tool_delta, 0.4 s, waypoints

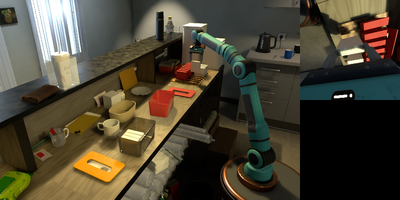R 386 576 1982, 0 100 0, -88 0 47, 81. Base. Camera 774, -1 43 90, 100 2 0

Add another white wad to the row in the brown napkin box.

R666497494500501498499 B500500500
